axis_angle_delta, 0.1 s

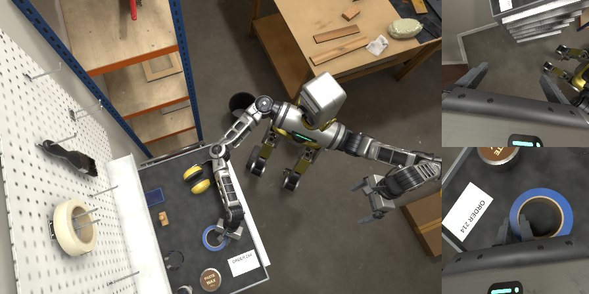R 669 -139 22, 55 3 -83, 5 -100 0, 19. L 365 228 371, 35 -17 -92, -89 -37 -27, 110. Camera 672 -156 1355, -29 -13 -95, -42 91 0

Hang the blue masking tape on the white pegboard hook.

right position: 0.0 0.0 0.1; gripper: 0.0
left position: 0.0 0.0 0.1
